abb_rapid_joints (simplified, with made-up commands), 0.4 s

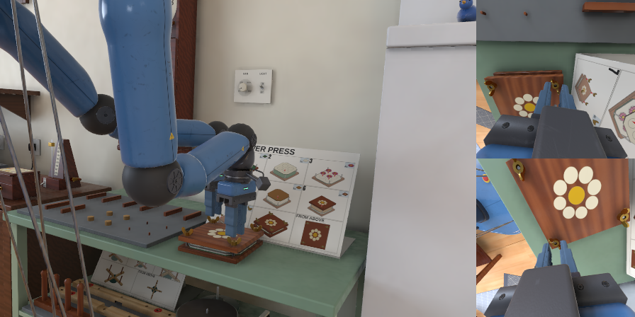R joints -2 2 104 0 -106 -79, 446 -204 819, 0 0 -100, 99 -17 0, 20. L joints -29 37 52 0 -89 110, 574 -61 817, 1 0 -100, 99 -17 1, 20. Torso joints 687. Base. Camera -360 -642 1105, 87 47 -12, 48 -87 5
T_ROB_R: MoveAbsJ [-1.7,2.2,103.9,0.2,-106.3,-78.7], v10, fine, tool0;
T_ROB_R: g_MoveTo 20.0;
T_ROB_L: MoveAbsJ [-29.3,37.0,51.9,-0.3,-88.6,109.8], v10, fine, tool0;
T_ROB_L: g_MoveTo 19.7;
Set_torso [686.7];
Set_base [0.0,0.0,0.0];

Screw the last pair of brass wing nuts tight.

T_ROB_R: MoveAbsJ [-1.8,1.6,102.2,0.0,-103.6,-82.3], v40, fine, tool0;
T_ROB_L: MoveAbsJ [-29.1,37.6,48.6,0.1,-86.0,113.2], v40, fine, tool0;
Set_base [-0.1,-0.2,0.0];
